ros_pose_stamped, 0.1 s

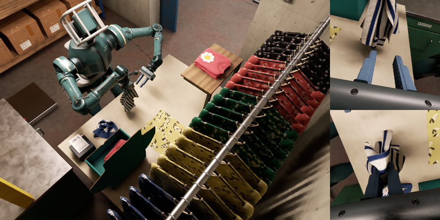R 385 -9 223, 2 10 -99, 100 0 2, 10. L 360 112 161, 0 -90 -43, -100 0 0, 30. Base. Camera 1176 -590 1501, -34 42 -84, 75 66 3
right_pose: {position: {x: 0.3853, y: -0.0089, z: 0.2232}, orientation: {x: -0.707, y: -0.705, z: -0.043, w: 0.031}}
right_gripper: {position: 0.0099}
left_pose: {position: {x: 0.3597, y: 0.1121, z: 0.1609}, orientation: {x: 0.600, y: -0.596, z: 0.377, w: 0.378}}
left_gripper: {position: 0.0303}
base: {forward: 0.0000, left: 0.0000, turn_left: 0.000}

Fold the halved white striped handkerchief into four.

right_gripper: {position: 0.0051}
left_pose: {position: {x: 0.3587, y: 0.1051, z: 0.1598}, orientation: {x: 0.598, y: -0.595, z: 0.379, w: 0.381}}
left_gripper: {position: 0.0223}
base: {forward: 0.0000, left: -0.0002, turn_left: 0.000}
